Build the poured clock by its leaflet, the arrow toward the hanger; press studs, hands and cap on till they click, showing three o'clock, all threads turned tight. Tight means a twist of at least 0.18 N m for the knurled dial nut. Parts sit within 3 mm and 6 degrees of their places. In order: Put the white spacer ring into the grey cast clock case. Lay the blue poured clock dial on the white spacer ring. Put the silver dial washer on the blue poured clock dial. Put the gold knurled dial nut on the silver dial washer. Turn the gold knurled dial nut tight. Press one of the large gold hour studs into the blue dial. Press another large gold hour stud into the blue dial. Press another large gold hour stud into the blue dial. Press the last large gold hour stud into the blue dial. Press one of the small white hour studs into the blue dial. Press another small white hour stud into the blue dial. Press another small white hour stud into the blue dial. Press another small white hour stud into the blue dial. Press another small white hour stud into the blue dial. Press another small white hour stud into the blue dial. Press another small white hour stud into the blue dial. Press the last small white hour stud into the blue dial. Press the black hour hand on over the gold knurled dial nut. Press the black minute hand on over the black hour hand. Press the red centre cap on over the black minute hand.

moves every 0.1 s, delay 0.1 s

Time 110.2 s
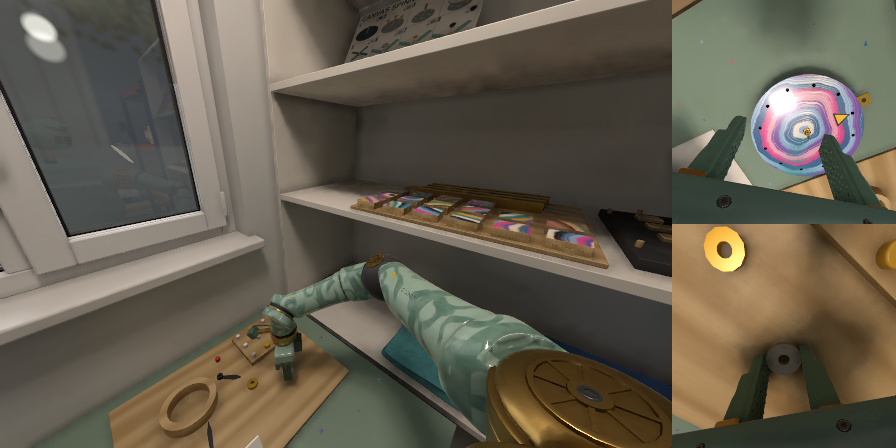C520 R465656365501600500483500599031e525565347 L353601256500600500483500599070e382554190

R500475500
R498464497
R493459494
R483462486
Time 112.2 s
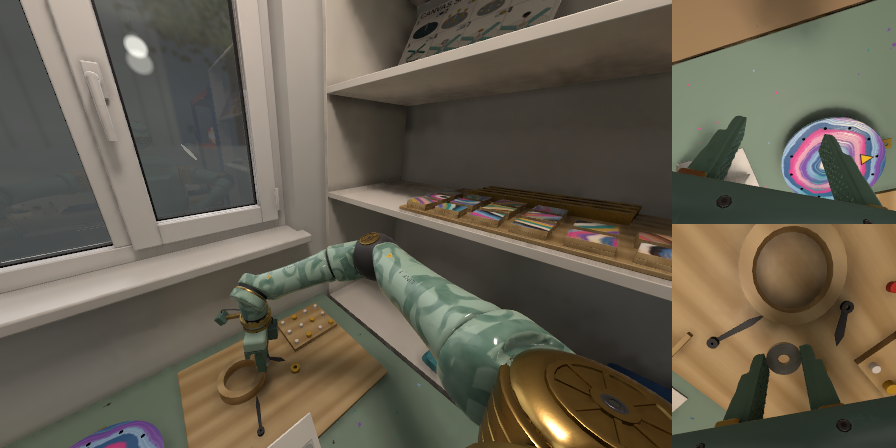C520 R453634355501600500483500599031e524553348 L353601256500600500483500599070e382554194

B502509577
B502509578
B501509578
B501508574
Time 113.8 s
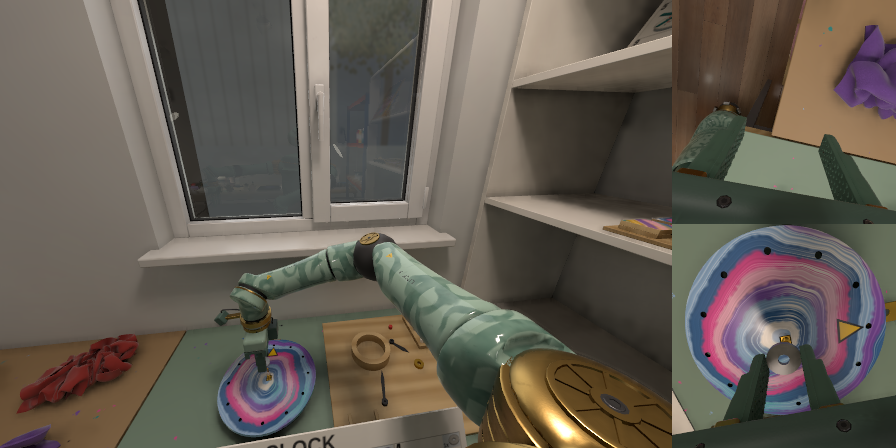C520 R453634355501600501483500599031e520553348 L353601256500600500483500599070e383554190

R506507502
R506505501
hold
R501500500
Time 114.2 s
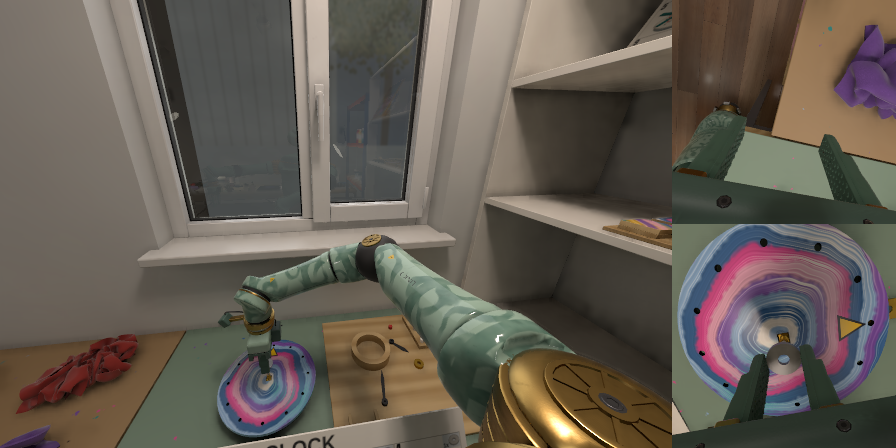C520 R455637356501600501483500599031e521554348 L353601256500600500483500599070e382554190

R500500500
hold
R501503500
R501506500
R501510499
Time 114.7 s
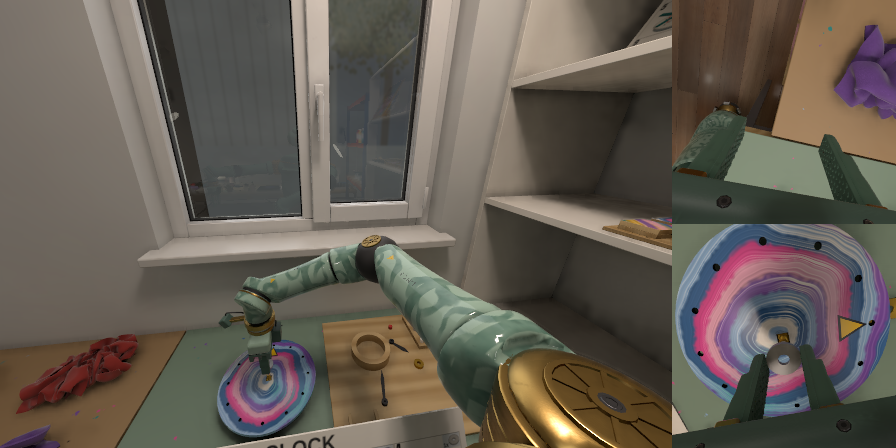C520 R455638356501600500483500599031e521555348 L353601256500600500483500599070e382554190

R500512499
R500513500
R501512500
R501510500
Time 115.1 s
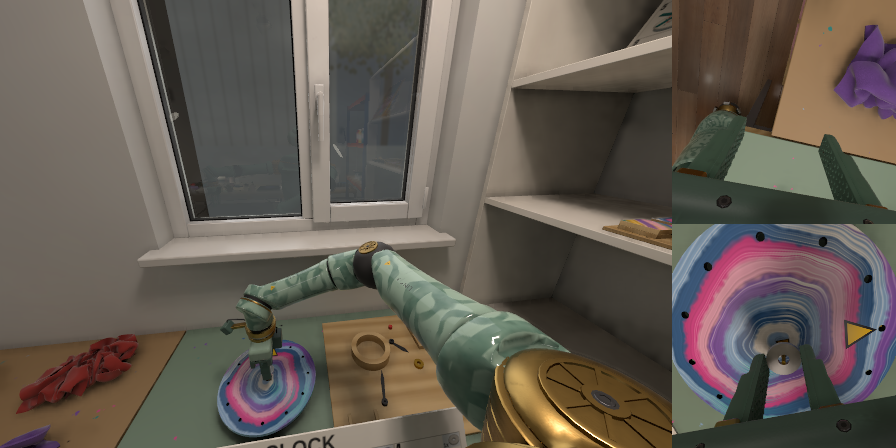C520 R455644356501600500483500599031e520558347 L353601256500600500483500599070e383554190

R500507500
R500507499
R500507499
R501506500
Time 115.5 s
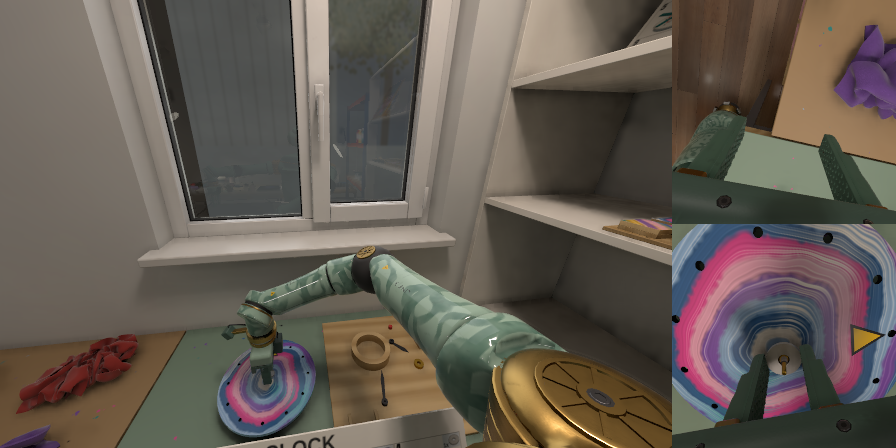C520 R455647356501600500483500599031e519560347 L353601256500600500483500599070e383554190

R501505500
hold
R500501500
hold
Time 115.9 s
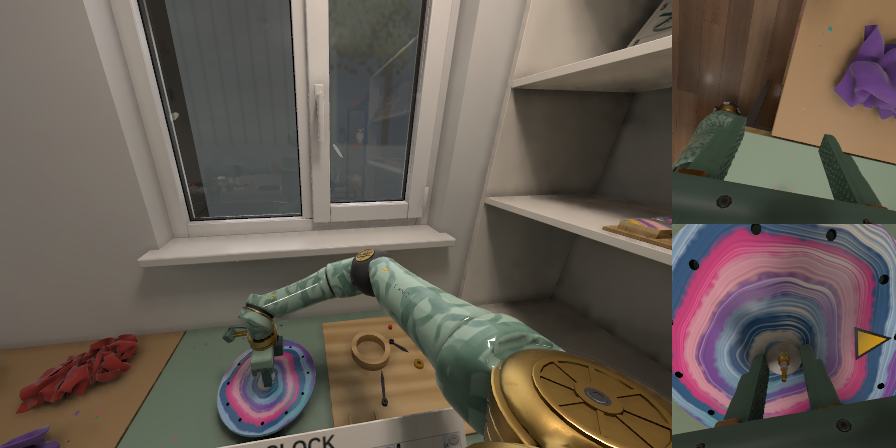C520 R455649356501600500483500599031e519561346 L353601256500600500483500599070e382554190

hold
R501499500499500500512
hold
R500499500500500500500
R500499499
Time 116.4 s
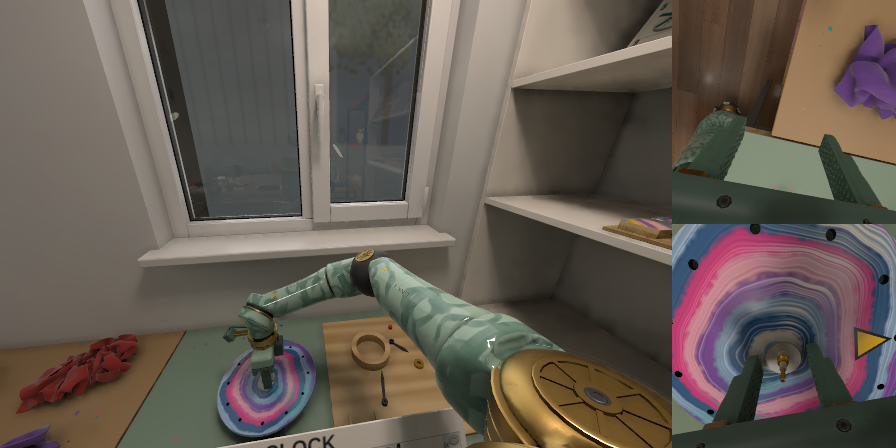C520 R455649356501600500483501599043e519561346 L353601256500600500483500599070e382554190

R500498499
R501488500
R502477500
R508468500
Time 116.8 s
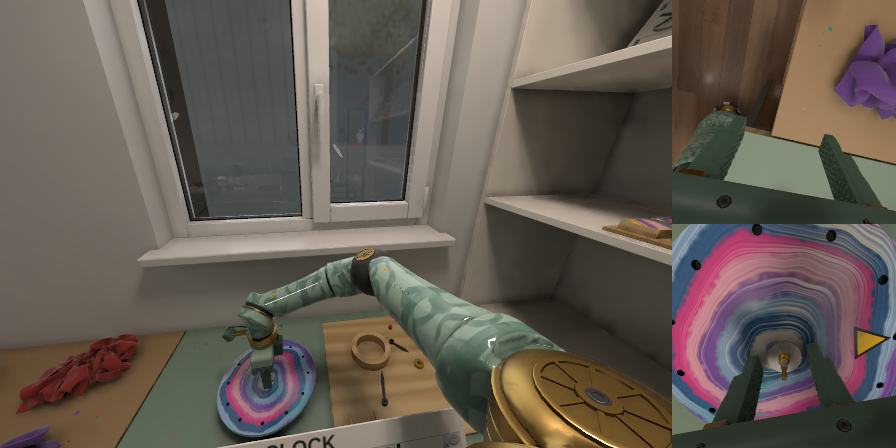C520 R455645356501600500483500599043e521558347 L353601256500600500483500599070e383554190

R518467502
R536479505
R553492507
R562499508
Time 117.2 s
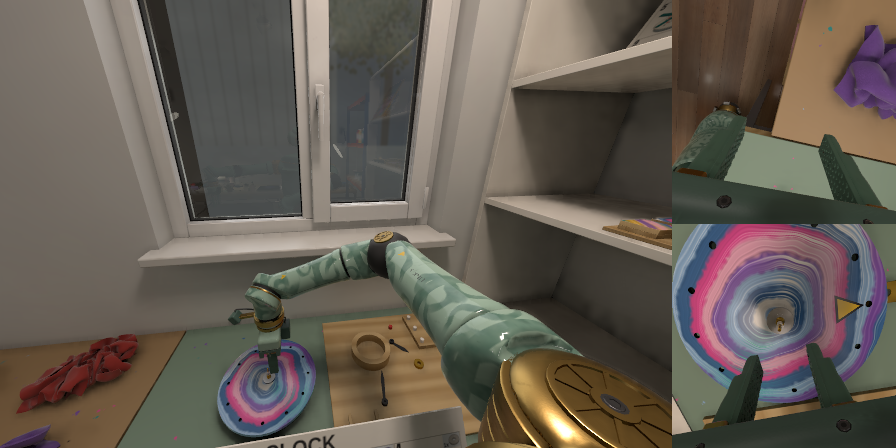C520 R463635357501600501483500599043e530553350 L353602256500600500483500599070e383554190

R564500509
R563500508
R563500508
R564500509
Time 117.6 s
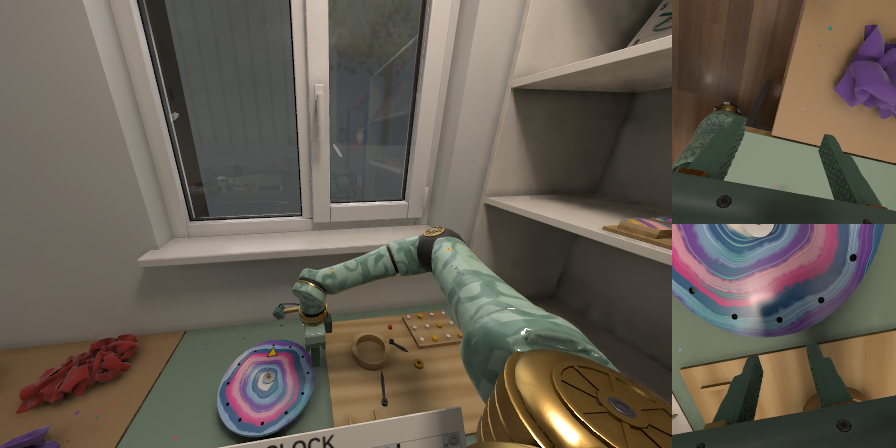C520 R493635361500600500483500599043e561551348 L353601256500600500483500599070e382554190

R564500509
R564500508
R563500508
R563500508
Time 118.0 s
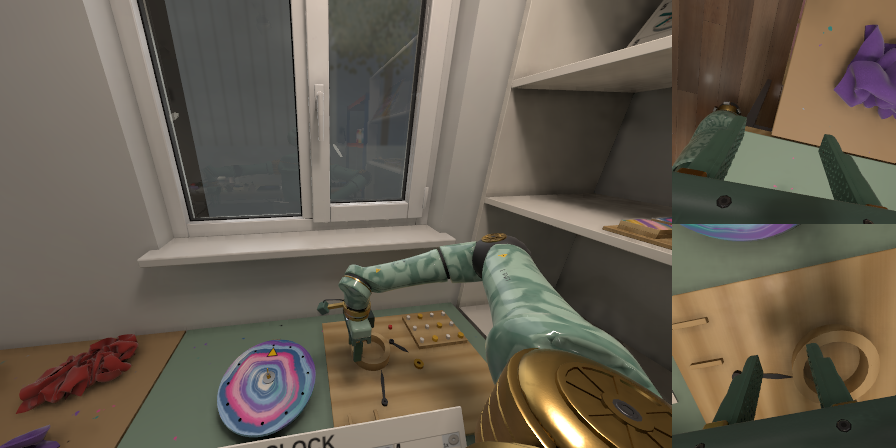C520 R516635364500600500483500599043e579552340 L353601256500600500483500599070e382554190

R563501508
R562505508e534505468
R559512508e526507473
R550523507501500499500
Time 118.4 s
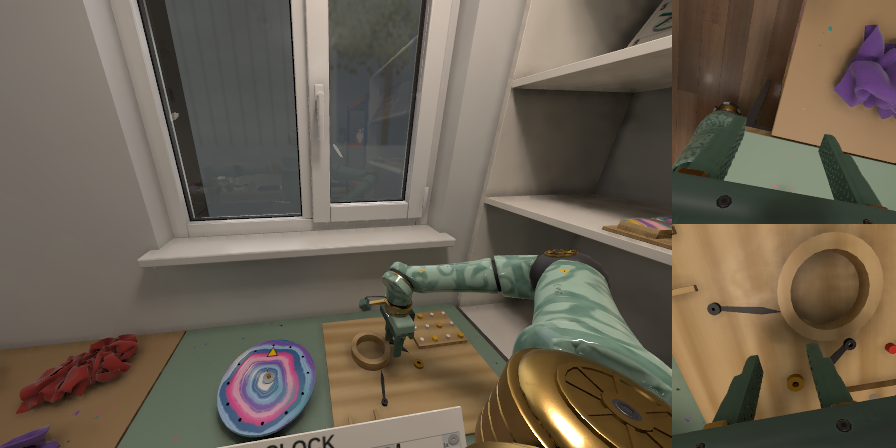C520 R542636368500600500483500599043e596553327 L353601256500600500483500599070e382554190

R539532506
R527530504e498497504
R516521502e495495507
R508510501
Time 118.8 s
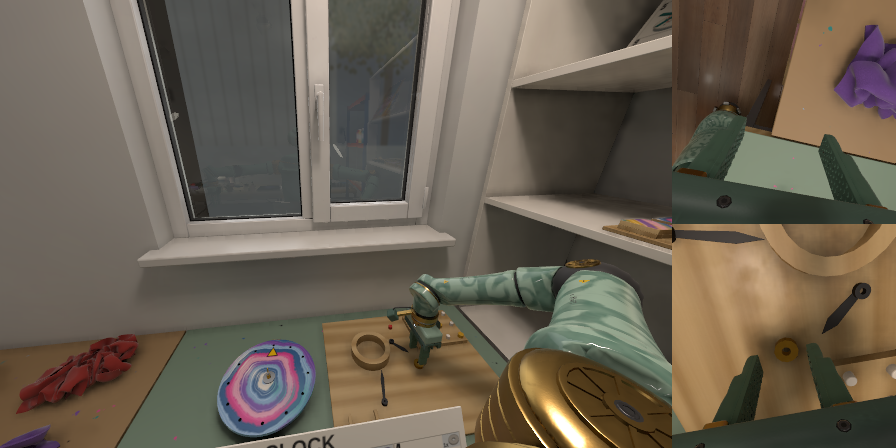C520 R560648370500600500483500598043e599554324 L353601256500600500483500599070e382554190

hold
hold
hold
hold
hold
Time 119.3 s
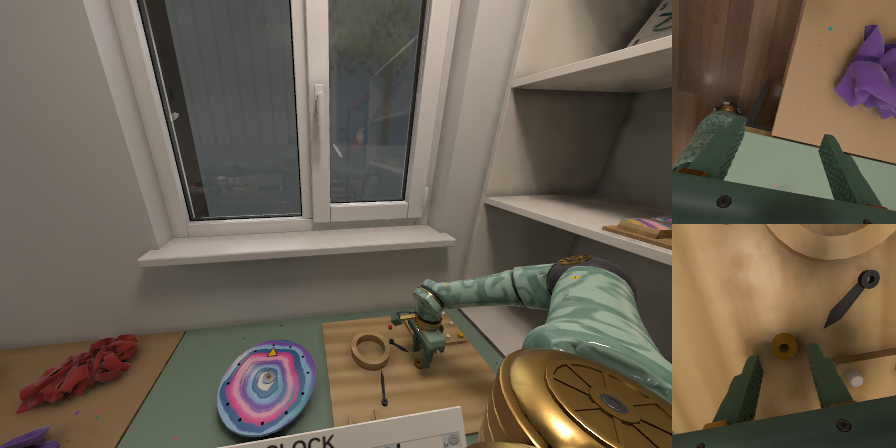C520 R561650371501600500483500599043e599553324 L353601256500600500483500599070e382554190

R499500500
hold
R499500500
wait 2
R500506499
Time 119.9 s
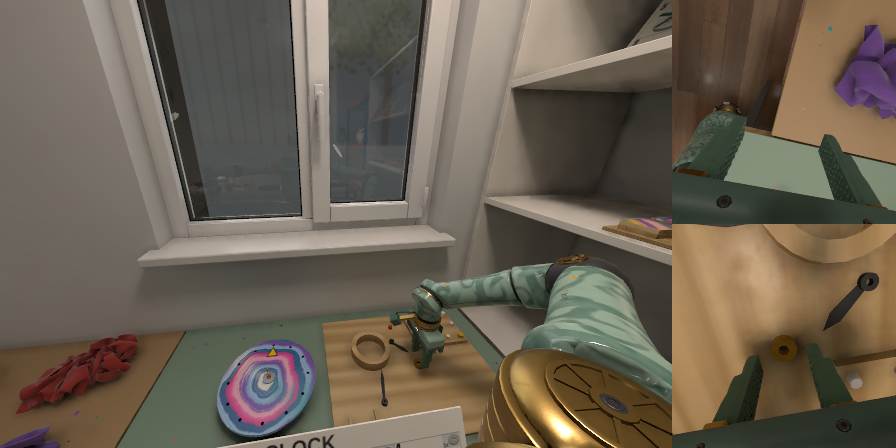C520 R561650371501600500483500599043e599553325 L353601256500600500483500599070e382554190

R500512499
R500514500
R501513500
R501507500
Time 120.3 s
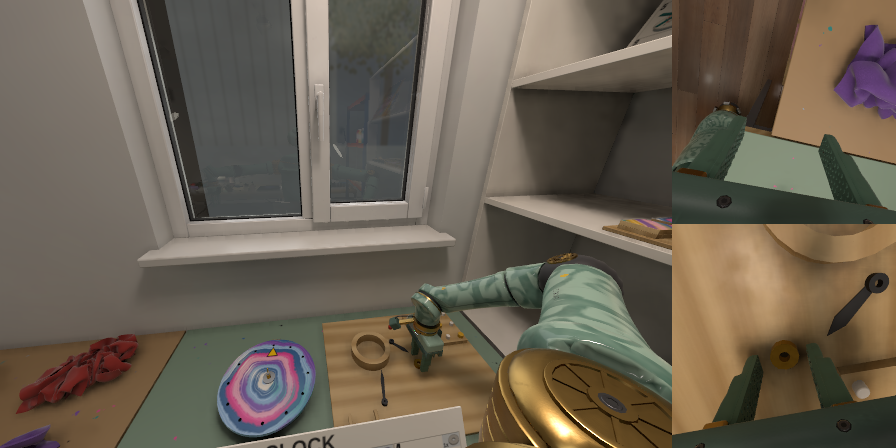C520 R561655371501600500483500598043e596554327 L353601256500600500483500599070e382554190

R500502499
hold
R500499499500500500475
hold
